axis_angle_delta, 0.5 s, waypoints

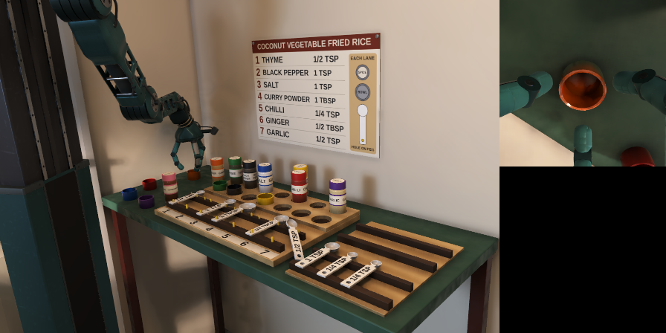R 25 544 50, 0 -1 -100, -25 -97 1, 62, tips 0 -39 152, 34 20 153, -34 19 152. Base. Camera 703 -850 479, -30 91 -28, 95 29 -7

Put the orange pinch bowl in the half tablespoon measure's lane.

position: 0.0 0.0 -1.6; rotation: 0.72 0.47 -0.51 0.4; gripper: 5.2; thumb: 0.0 0.5 0.0; index: -0.4 -0.2 0.0; middle: 0.4 -0.2 0.0
base: 0.0 0.0 0.0
